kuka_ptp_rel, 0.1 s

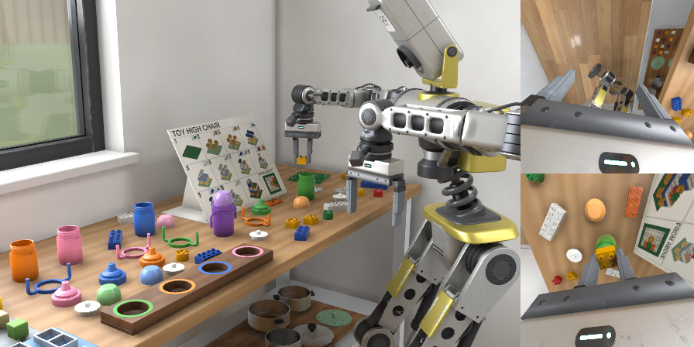R joints 107 99 -101 123 -89 96 -38, 294 -417 142, 0 0 -100, 89 -46 0, 31. L joints 124 77 -115 132 -79 92 -97, 310 290 172, 0 0 -100, 50 -87 0, 110. Torso joints 376. Base. Camera 744 1436 545, -16 -96 -23, -99 17 0

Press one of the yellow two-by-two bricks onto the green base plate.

R: PTP_REL {A1 0.54, A2 3.08, A3 0.58, A4 -2.10, A5 -0.78, A6 1.14, A7 -4.25}
R: GRIP(0.0)
